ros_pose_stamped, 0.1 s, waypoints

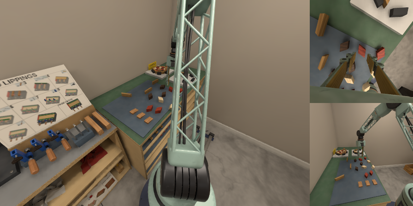R 443 -634 100, -3 9 -100, -94 -34 -1, 49. Base. Head -52 41. Camera 31 145 601, 47 -59 -66, -79 -62 0
pose: {position: {x: 0.4434, y: -0.6339, z: 0.0997}, orientation: {x: -0.818, y: 0.574, z: 0.037, w: 0.030}}
gripper: {position: 0.0491}
base: {forward: 0.0000, left: 0.0000, turn_left: 0.000}
head: {pan: -0.905, tilt: 0.716}

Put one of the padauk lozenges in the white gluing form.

pose: {position: {x: 0.4435, y: -0.6324, z: 0.0993}, orientation: {x: -0.818, y: 0.574, z: 0.030, w: 0.022}}
base: {forward: -0.0001, left: 0.0002, turn_left: 0.000}
head: {pan: -0.893, tilt: 0.723}
